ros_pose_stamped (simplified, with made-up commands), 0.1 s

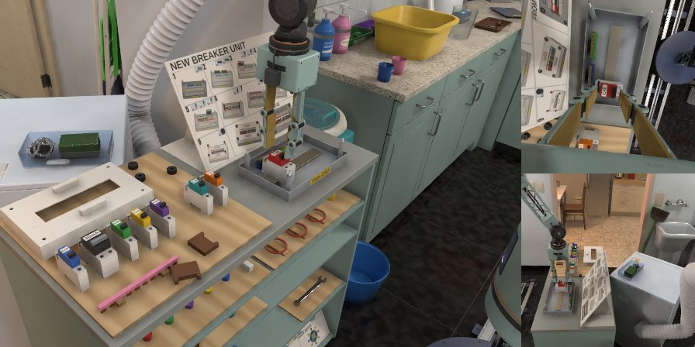R 679 232 944, 0 0 -100, -100 0 0, 56. Base. Camera 84 1038 1511, 52 -65 -55, -75 -65 6
pose: {position: {x: 0.6794, y: 0.2315, z: 0.9436}, orientation: {x: -0.707, y: 0.707, z: -0.001, w: 0.002}}
gripper: {position: 0.0562}
base: {forward: 0.0000, left: 0.0000, turn_left: 0.000}

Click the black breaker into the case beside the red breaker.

pose: {position: {x: 0.6823, y: 0.2609, z: 0.9596}, orientation: {x: -0.707, y: 0.707, z: 0.000, w: 0.000}}
gripper: {position: 0.0622}
base: {forward: 0.0000, left: -0.0002, turn_left: 0.000}
